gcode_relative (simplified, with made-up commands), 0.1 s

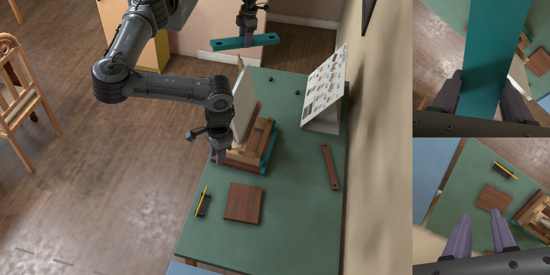R 329 -501 505, -1 0 -100, -67 74 0, 30. L 289 106 545, -5 -8 -100, 53 -85 4, 54. Base. Camera 520 -1227 1464, -20 63 -75, 96 27 -2

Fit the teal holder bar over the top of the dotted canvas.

T2 G91 G1 X-1.7 Y-7.8 Z1.3 A-0.4 B-1.1 C-6.2 S44.4
